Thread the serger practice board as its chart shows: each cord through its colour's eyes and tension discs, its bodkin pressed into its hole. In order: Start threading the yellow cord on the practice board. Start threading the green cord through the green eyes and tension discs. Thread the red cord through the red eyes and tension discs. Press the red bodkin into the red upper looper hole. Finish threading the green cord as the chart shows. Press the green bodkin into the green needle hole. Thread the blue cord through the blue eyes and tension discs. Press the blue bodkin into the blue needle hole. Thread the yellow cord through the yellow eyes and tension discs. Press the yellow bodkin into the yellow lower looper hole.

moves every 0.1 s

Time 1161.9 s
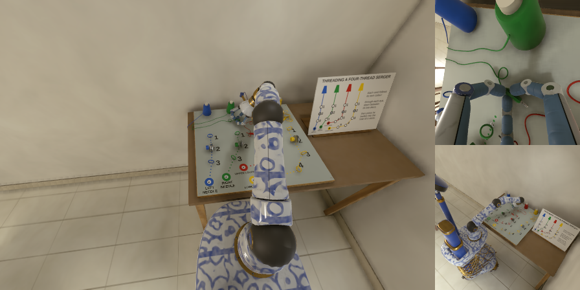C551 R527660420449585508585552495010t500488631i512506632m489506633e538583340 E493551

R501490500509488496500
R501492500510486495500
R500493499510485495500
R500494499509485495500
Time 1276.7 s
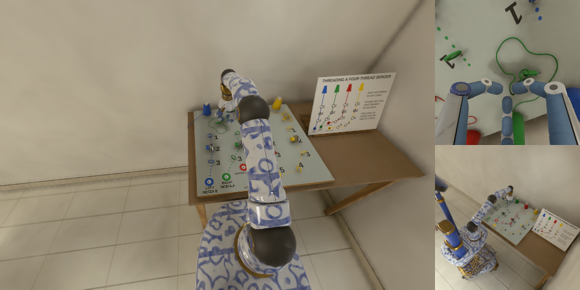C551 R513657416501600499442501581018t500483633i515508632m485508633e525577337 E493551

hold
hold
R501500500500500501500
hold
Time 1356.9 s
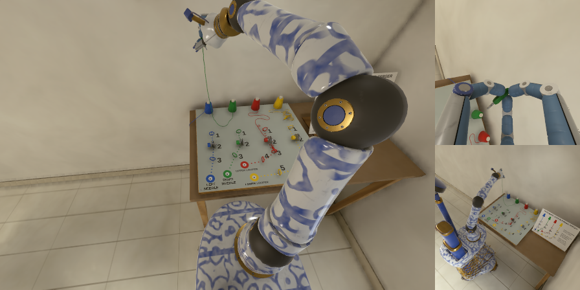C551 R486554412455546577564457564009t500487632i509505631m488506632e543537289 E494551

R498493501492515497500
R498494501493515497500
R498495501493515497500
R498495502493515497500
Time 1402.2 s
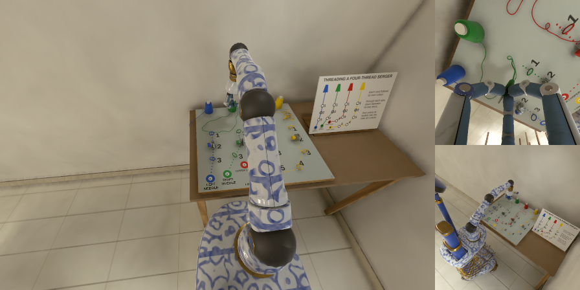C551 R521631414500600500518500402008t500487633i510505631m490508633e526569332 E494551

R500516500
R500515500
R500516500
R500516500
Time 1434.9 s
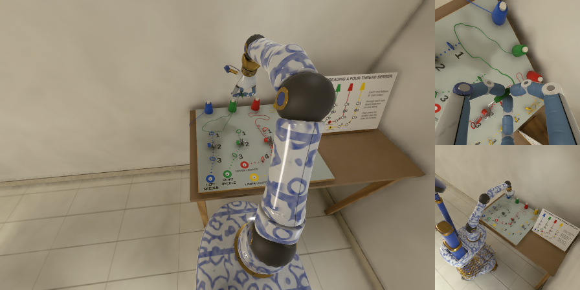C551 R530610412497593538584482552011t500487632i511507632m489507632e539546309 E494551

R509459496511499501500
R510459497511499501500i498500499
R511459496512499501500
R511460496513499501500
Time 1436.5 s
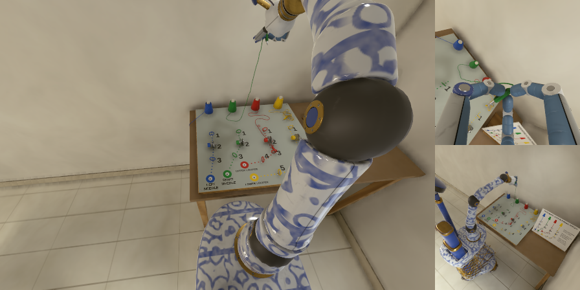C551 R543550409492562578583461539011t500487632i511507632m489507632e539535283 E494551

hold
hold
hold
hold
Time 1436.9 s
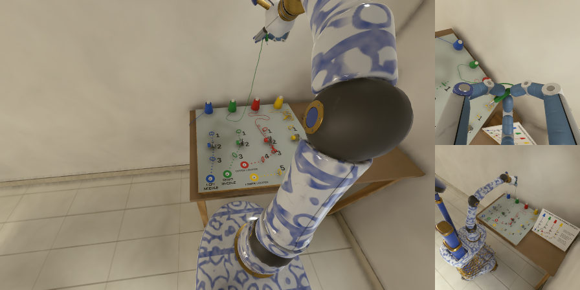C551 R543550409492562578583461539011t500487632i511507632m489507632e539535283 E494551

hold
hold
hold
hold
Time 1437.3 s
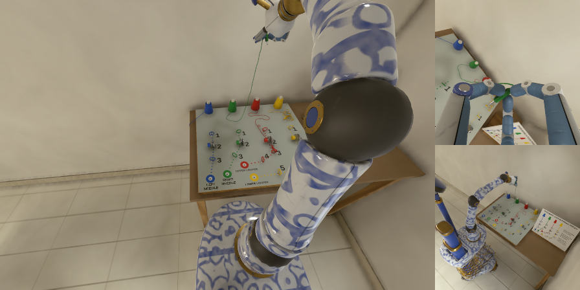C551 R543550409492562578583461539011t500487632i511507632m489507632e539535283 E494551

hold
hold
hold
hold
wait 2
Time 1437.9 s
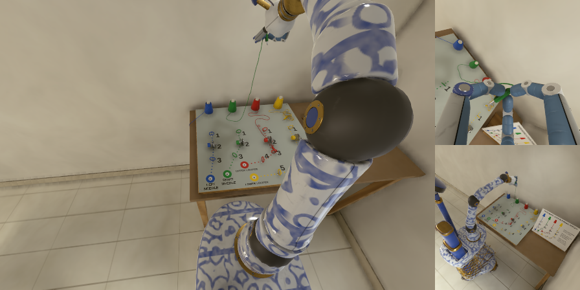C551 R543550409492562578583461539011t500487632i511507632m489507632e539535283 E494551

R494504503
R488510505i499498499m501498500
R485516502
R487520496
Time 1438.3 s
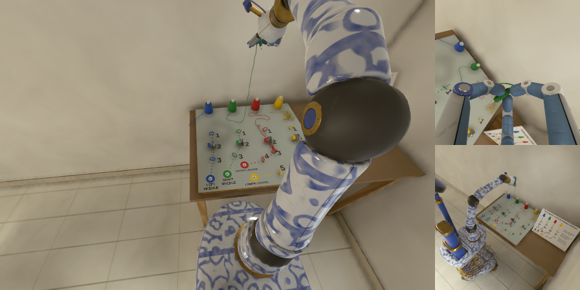C551 R538556410492562578583461539010t500487632i511507631m489507633e538535282 E494551

R494523485
R503524477
R512523475
R518523479
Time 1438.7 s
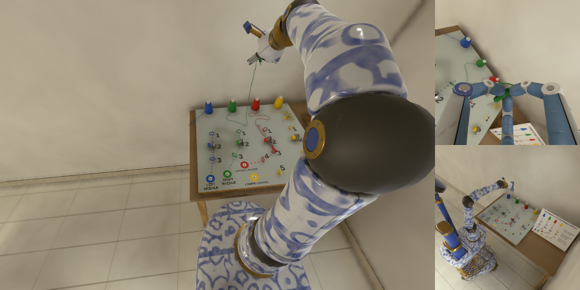C551 R541566401492561579583461539010t500487632i511506631m489507633e535533272 E494551

R522524488
R524525498
R521527509
R516528517
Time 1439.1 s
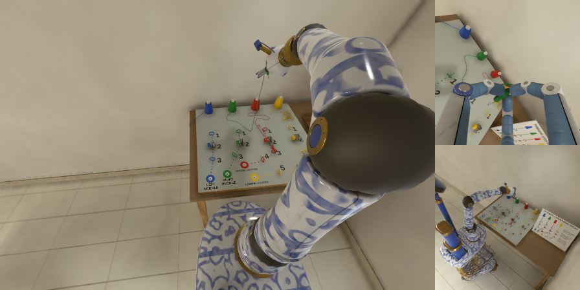C551 R550578401492562578583461539010t500487632i511506631m489507633e536533272 E494551

R507527522499501500500
R500525525498503501500
R493524527497505502500
R489524527496506502500t500501500i499500500m502499499
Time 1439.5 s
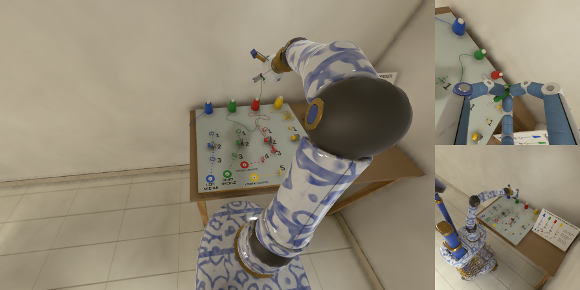C551 R549589412494565576586464537010t500487632i511506631m489507633e540535284 E494551

R486522527495507502500
R484522526494509503500
R481524523493510504500
R480524521493511503500
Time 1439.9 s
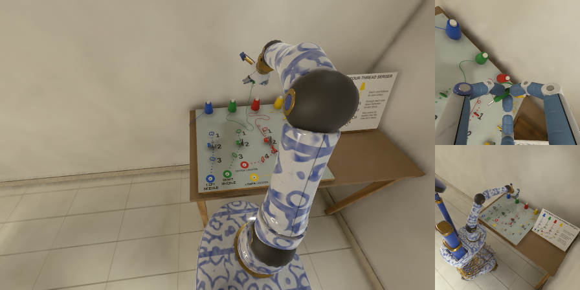C551 R542600423501572569592472528010t500487632i511507632m489507633e538540298 E494551

R479524518493513503500
R477526515493514503500
R475526511492515503500
R474526508492515502500e478518524
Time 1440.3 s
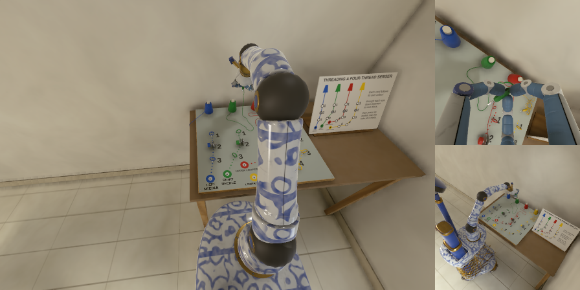C551 R533611429511580559597479511010t500487633i511507632m489507633e529547310 E494551

R472526504493516502500e477518520
R472526500494516502500
R472526497494515501500
R473526494495515500500
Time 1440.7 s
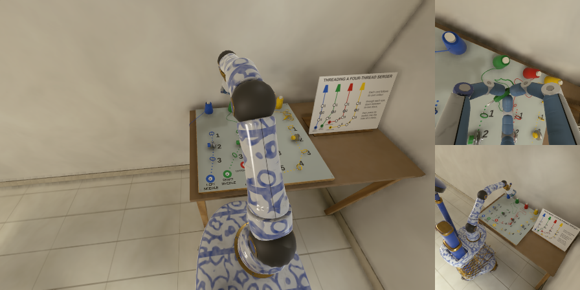C551 R521623428522586547598481489010t500487633i511507632m489507633e519555319 E494551

R474526492495515500500
R474525489496514500500
R476526487496513499500
R477526485496513499500
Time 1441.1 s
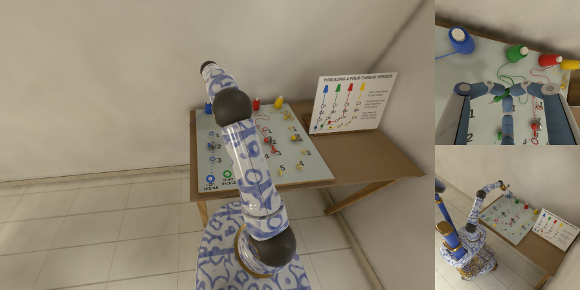C551 R511634423531588536593479470010t500487633i511507632m489507633e508562322 E494551

R479527484497511499500
R481526482498509499500
R483526479498507499500
R485526478499504499500
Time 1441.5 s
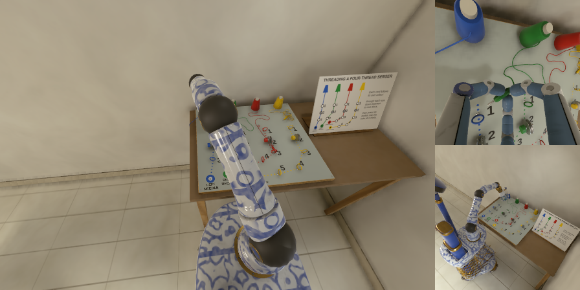C551 R503646415537588529588477459010t500487633i511507632m489507633e500566322 E494551

R486527477
R487525477m502498498
R489523479
R491520481
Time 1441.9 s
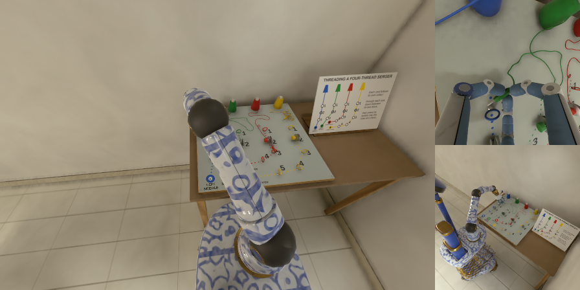C551 R497657405537588530588477459010t500487633i511507632m489507632e494565317 E494551

R493516484
R496511488
R496509493
Rt500502499i498499499m498495500
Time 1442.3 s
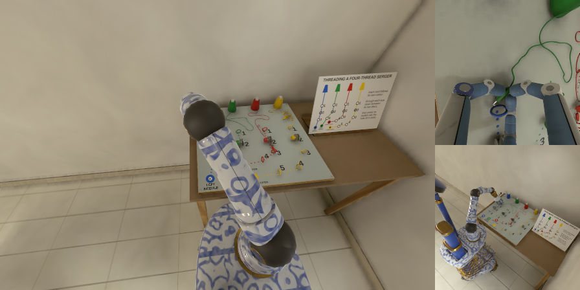C551 R496661401537588529588476459009t500487632i511507632m494511631e492565315 E494551

R497501500
hold
Rt500500501i501500501m497498502
Rm496498502
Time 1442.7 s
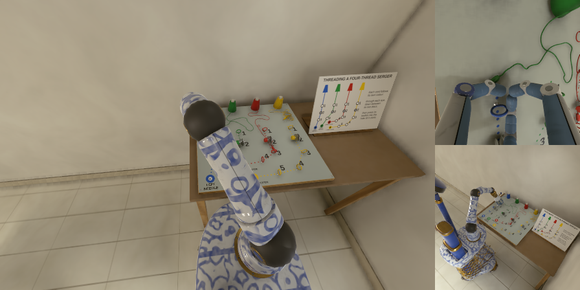C551 R496661401537588529588476459008t500488632i510506632m494512631e492565315 E494551

Rm495497502
Rm495495502
R500500500500500500500m494494502
Rm494492501
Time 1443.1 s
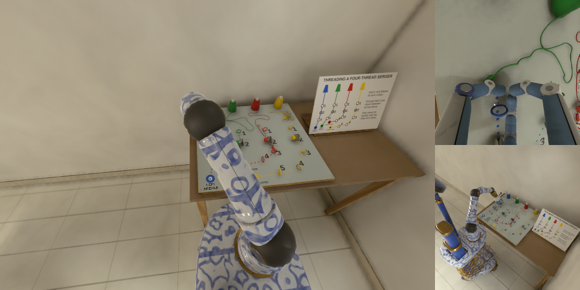C551 R496661401537588529588476460009t500488633i510506632m492512633e492565315 E494551

hold
Rm494492501
Rm494491500
Rm494490500
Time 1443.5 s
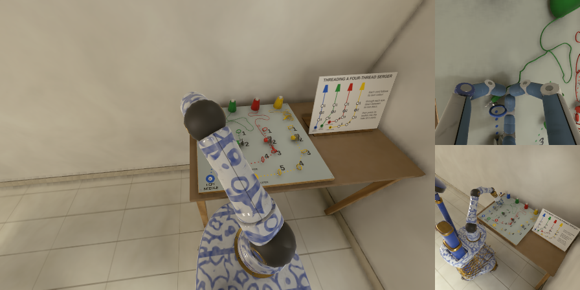C551 R497661401537588529588476460009t500488633i510506632m491510633e492565315 E494551

Rm493490500
Rm493489500
Rm493489499
Rm493488499
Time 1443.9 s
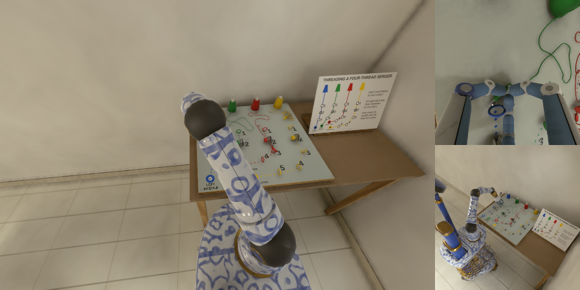C551 R497661401537588529588476460008t500488633i510506632m490508633e492565315 E494551

hold
hold
hold
Rm493488499
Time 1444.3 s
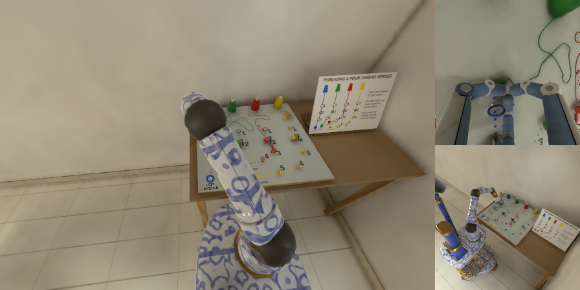C551 R497661401537588529588476460008t500488633i510506632m490507633e492564315 E494551

hold
hold
hold
hold
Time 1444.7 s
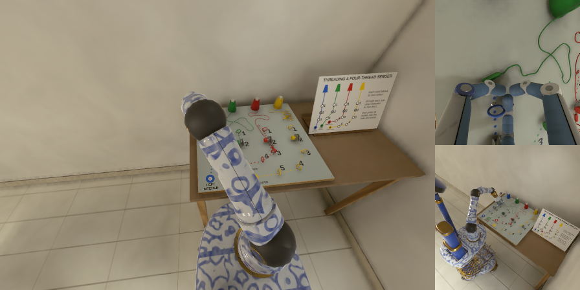C551 R497660401537588529588476460008t500488633i510506632m490507633e492564315 E494551

hold
Rm493488499
Rm493487498
hold
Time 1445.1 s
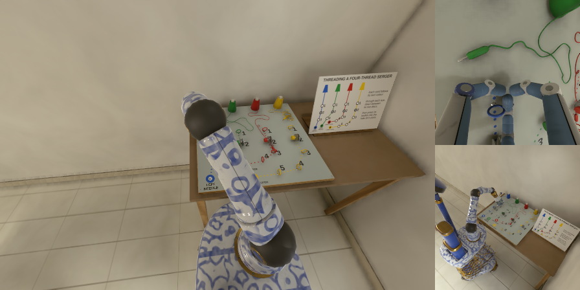C551 R497660401537588529588476460008t500488633i510506632m490506633e492564315 E494551

hold
hold
hold
hold
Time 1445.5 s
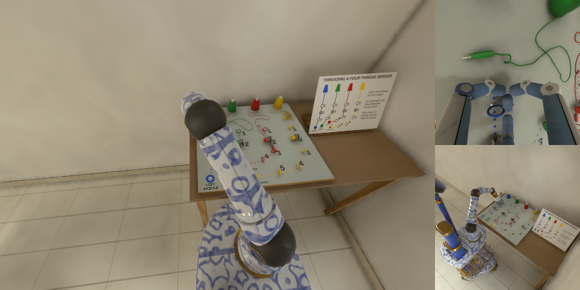C551 R497660401537588529589476460008t500488633i510506632m490506632e492564315 E494551

hold
hold
hold
hold
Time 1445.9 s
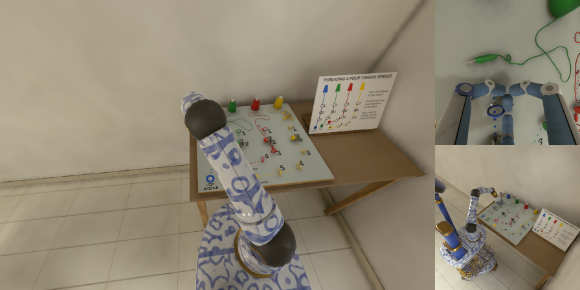C551 R497660401537588529589476460008t500488633i510506632m490506632e492564315 E494551

hold
hold
Rm492487499
hold
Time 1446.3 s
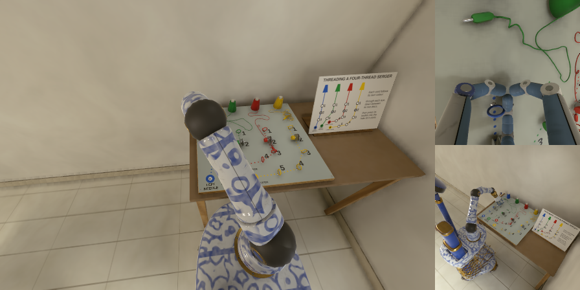C551 R497660401537588529589476460008t500488633i510506632m490506632e492564315 E494551

hold
hold
hold
hold
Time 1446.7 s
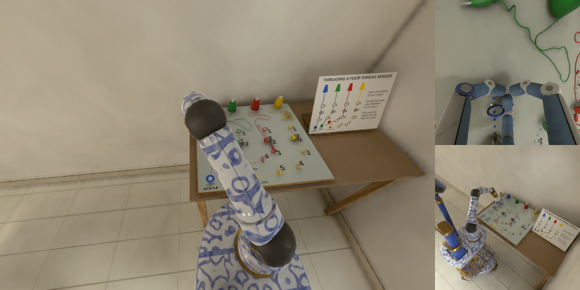C551 R497660401537588529589476460008t500488633i510506632m489506633e492564315 E494551

hold
hold
hold
hold
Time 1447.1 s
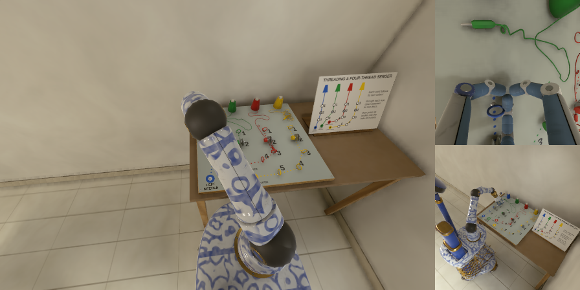C551 R497660401537588529589476460008t500488633i510506632m489506633e492564315 E494551

hold
hold
hold
hold
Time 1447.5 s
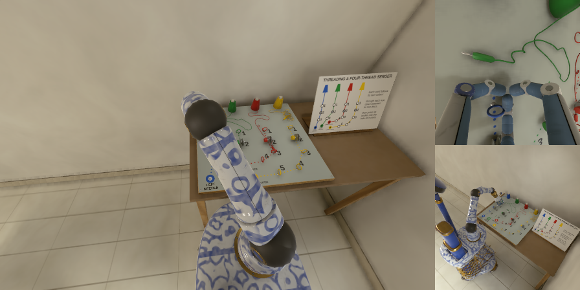C551 R497660401537588529589476460008t500488633i510506632m489506633e492564315 E494551

Rm493487499
hold
hold
hold
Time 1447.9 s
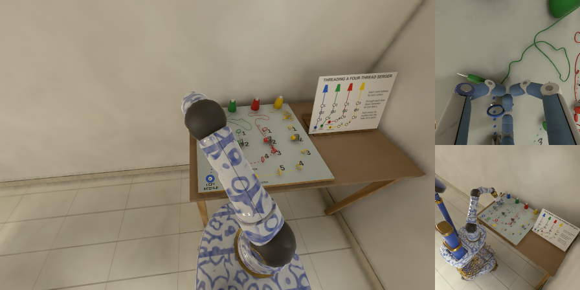C551 R497660401537588529589476460008t500488633i510506632m490506633e492564315 E494551

R495494505498499501500t500495500i504502500m488490498
R497488509496497503500m487491498
R497488510493495505500
R497490508491493506500m493491497
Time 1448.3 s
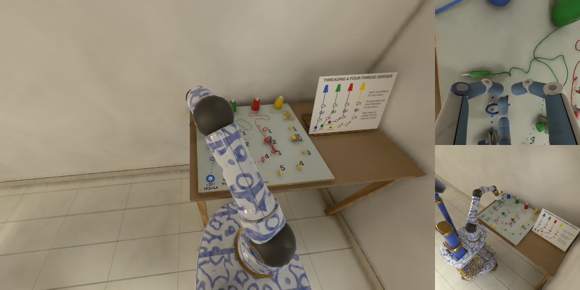C551 R497656404531592524592477468020t500484633i514508632m479501632e497564318 E494551

R499493507490491507500m496496499
R501494506490490508500m499500500
R501495505491490508500m506508501
R501495505491490508500m508510501
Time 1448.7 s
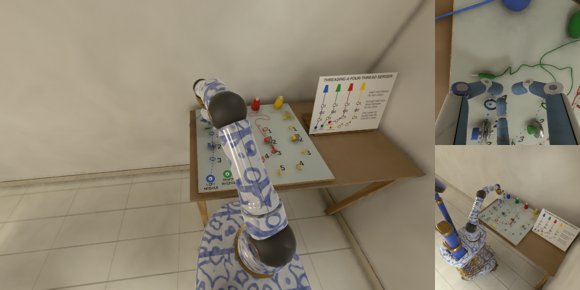C551 R496654406518597514598484486020t500483633i514508632m480502632e505565324 E494551

R501496505491490509500m507508501
R501496505492490509500
R501497504492490509500m502502500
R501498503492490509500m501501500
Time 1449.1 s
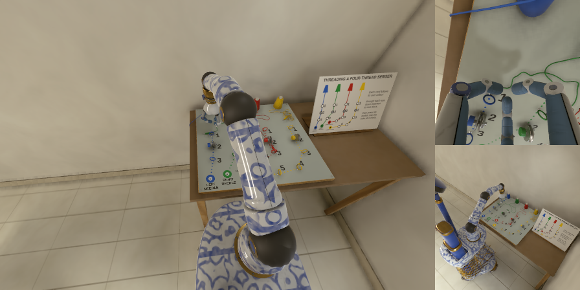C551 R496653408503600503600497502018t500483633i514508632m485508632e513569329 E494551

R501499502495494506500
hold
hold
hold
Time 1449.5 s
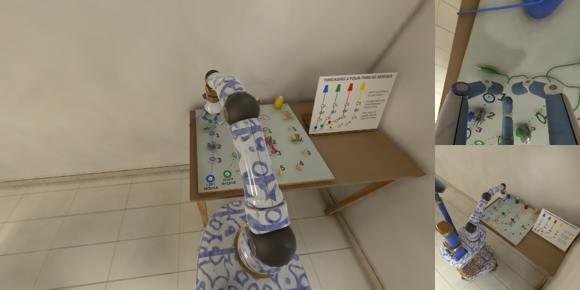C551 R496653408500600500600500506018t500483633i514508632m485509632e515571332 E494551

hold
hold
hold
hold
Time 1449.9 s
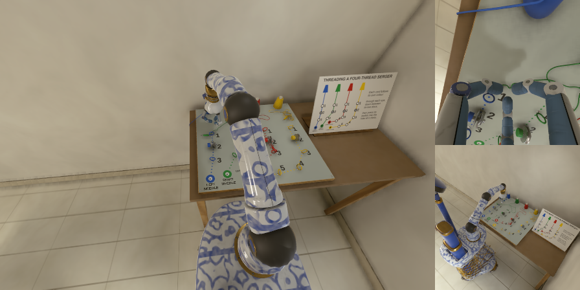C551 R496653408500600500600500505018t500483633i514508632m485509632e516571331 E494551

hold
hold
hold
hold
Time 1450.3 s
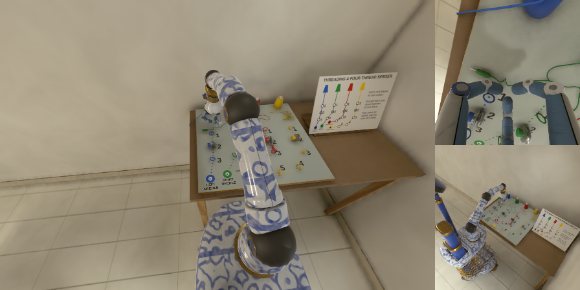C551 R496653408500600500600500505018t500483633i514508632m485509632e516571331 E494551

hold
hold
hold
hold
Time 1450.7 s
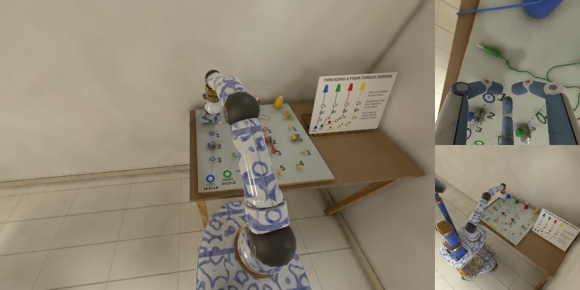C551 R496653408500600500600500505018t500483633i514508632m485509632e516571331 E494551

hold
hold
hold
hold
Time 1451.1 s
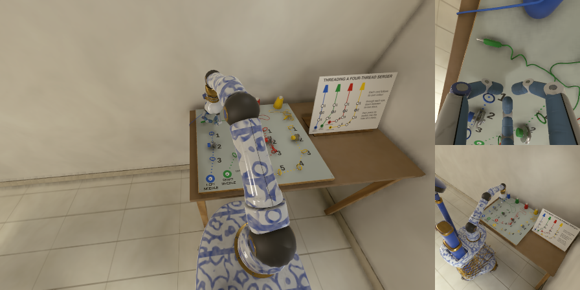C551 R496653408500600500600500505018t500483633i514508632m485509632e516571331 E494551

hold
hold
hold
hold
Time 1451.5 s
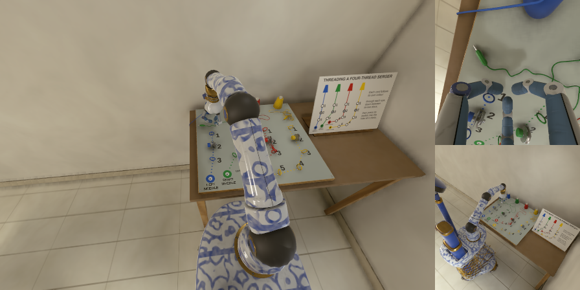C551 R496653408500600500600500505018t500483633i514508632m485509632e516571331 E494551

R484508510
R469516520
R470517519
R480512513
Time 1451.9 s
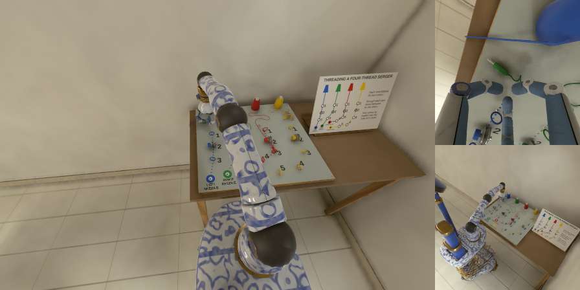C551 R486658415500600500600500506018t500483633i514508632m485509632e510584337 E494551

R484509510
R484509512
R487509509
R493509504
